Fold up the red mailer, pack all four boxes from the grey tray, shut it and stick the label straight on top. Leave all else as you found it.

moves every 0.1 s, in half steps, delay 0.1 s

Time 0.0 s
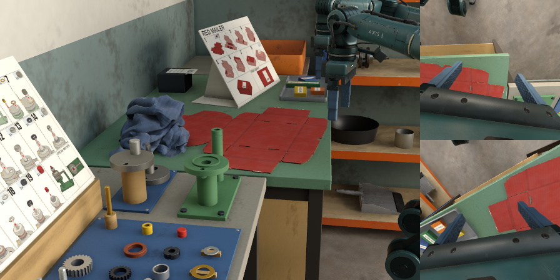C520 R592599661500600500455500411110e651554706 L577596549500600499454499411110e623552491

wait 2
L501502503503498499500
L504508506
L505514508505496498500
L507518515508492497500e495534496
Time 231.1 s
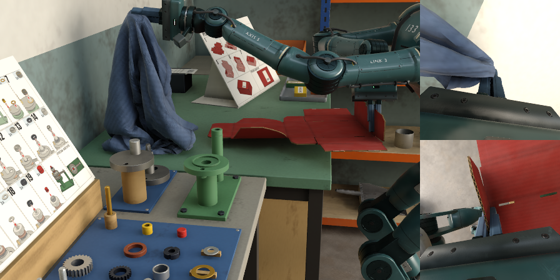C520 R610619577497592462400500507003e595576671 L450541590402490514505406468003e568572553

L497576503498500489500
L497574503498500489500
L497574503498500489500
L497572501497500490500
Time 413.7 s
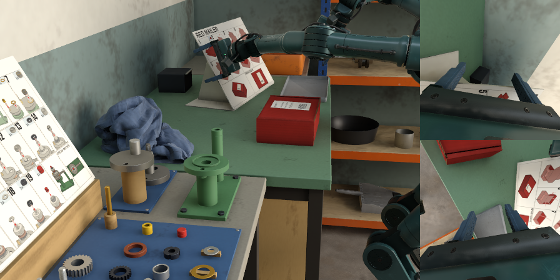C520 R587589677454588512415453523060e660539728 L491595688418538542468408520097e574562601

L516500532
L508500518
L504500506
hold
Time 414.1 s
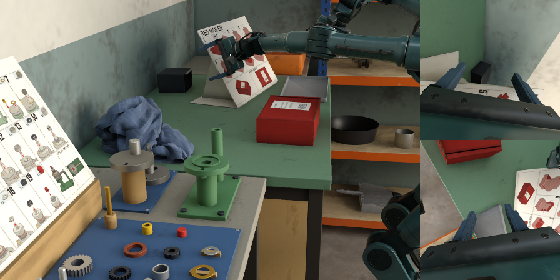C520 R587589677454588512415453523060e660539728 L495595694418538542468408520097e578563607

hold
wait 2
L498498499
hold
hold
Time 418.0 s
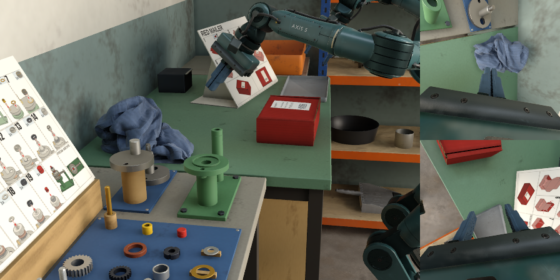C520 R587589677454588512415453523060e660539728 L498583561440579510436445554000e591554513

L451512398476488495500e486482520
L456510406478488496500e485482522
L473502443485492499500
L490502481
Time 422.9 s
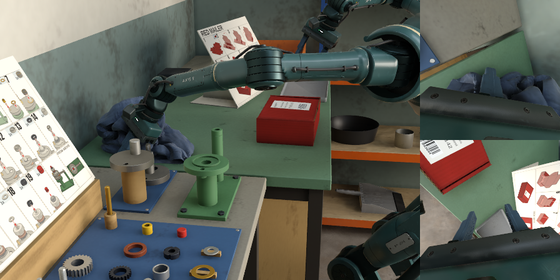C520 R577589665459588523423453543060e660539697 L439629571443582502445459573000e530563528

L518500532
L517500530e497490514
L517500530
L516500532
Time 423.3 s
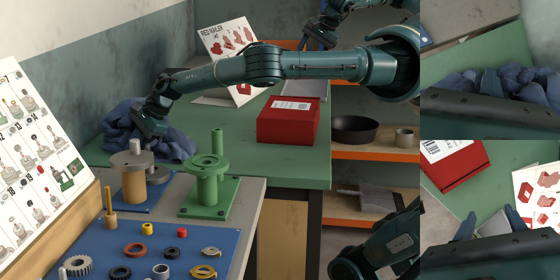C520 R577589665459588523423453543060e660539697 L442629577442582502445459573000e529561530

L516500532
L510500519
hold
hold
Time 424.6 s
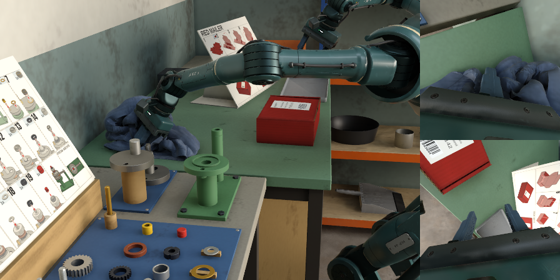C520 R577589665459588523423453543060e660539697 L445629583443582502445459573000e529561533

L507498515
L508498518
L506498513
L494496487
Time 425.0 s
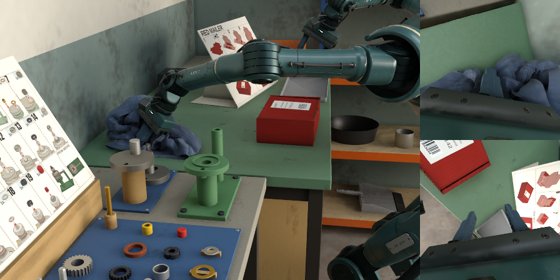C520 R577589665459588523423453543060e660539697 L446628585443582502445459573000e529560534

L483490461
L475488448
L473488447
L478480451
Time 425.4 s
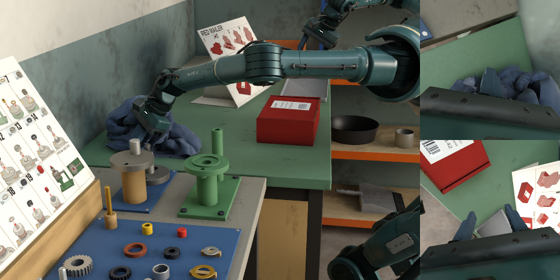C520 R577589665459588523423453543060e660539697 L442626577443582502445459573000e529561530

L484468453
L495446462e509480469
L505430470e513472466
L512420475
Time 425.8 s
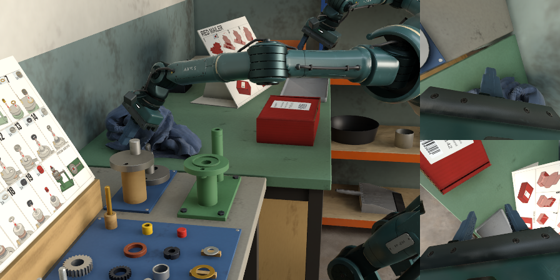C520 R577589665459588523423453543060e660539697 L440617568443582502445459573000e531559524

L514414473
L514414475
L513420477
L508450486
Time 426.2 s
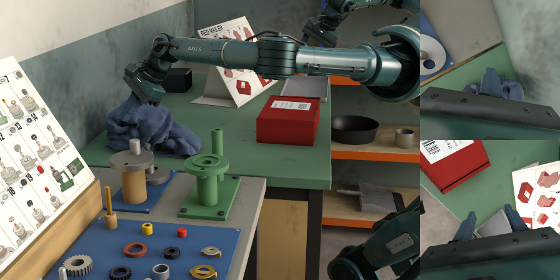C520 R577589665459588523423453543060e660539697 L443599563443582502445459573000e534555517

hold
hold
hold
R523492536500500500520 L544482497500500500540
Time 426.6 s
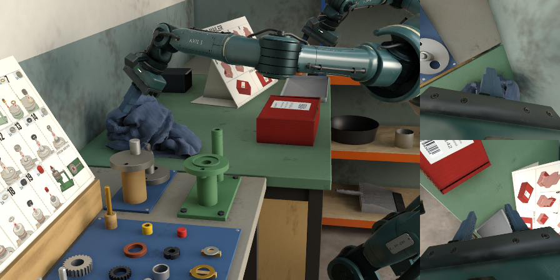C520 R577589665459588523423453543060e660539697 L444595562443582502445460573000e535553515

R543484572 L588466495500500500540
R555478587 L608454492500500500540
R553480586 L603458492500500500540
R551482586 L602462491501500498540
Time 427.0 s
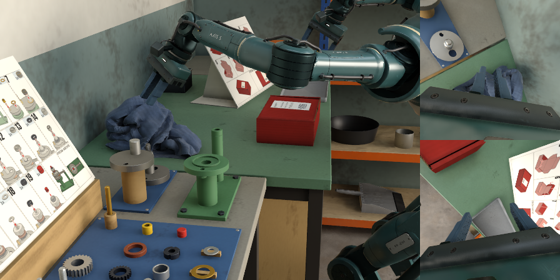C520 R586585680458588523423453543080e673542701 L461588561442582502445459573023e540556505

R549484579e573512506 L603460492499500497540
R530490550 L605458493498500499540
R509496516 L595462491498500499535
L559480492
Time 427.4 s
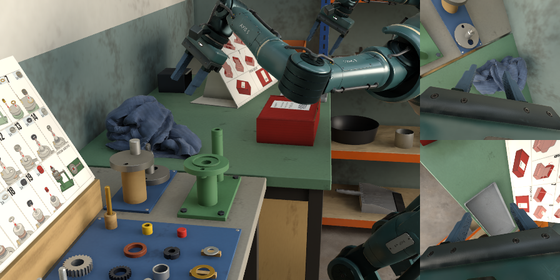C520 R593582693458588523423453543080e687545703 L483579559442581502445459573059e546561496

R500500500 L522494498
hold
hold
L500500500
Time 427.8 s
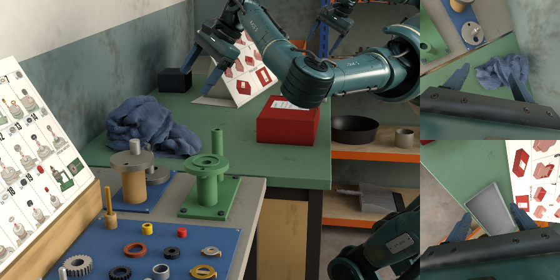C520 R593582693459588523423453543080e687545703 L488577559443582502445460573080e547562494

hold
hold
R501498498
hold
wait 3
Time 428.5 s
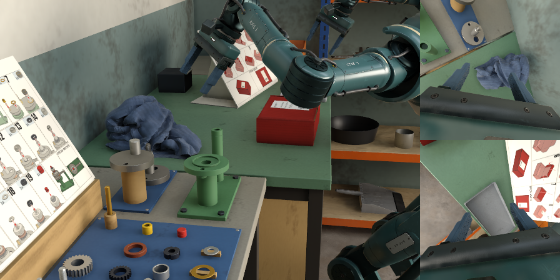C520 R594582693459588523423453543080e687544703 L488577559443582502445460573080e547562495

hold
hold
hold
hold
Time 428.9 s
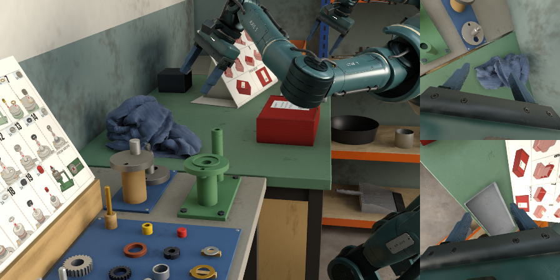C520 R594582693459588523423453543080e687544703 L488577559443582502445460573080e547562495

hold
hold
hold
hold
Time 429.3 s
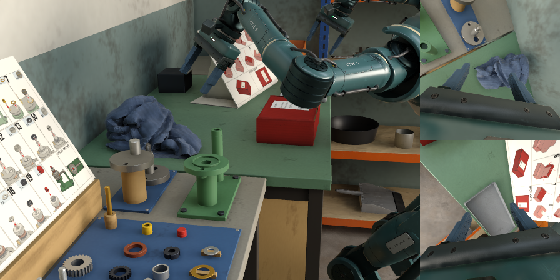C520 R594582693459588523423453543080e687544703 L488577559443582502445460573080e547562495

done
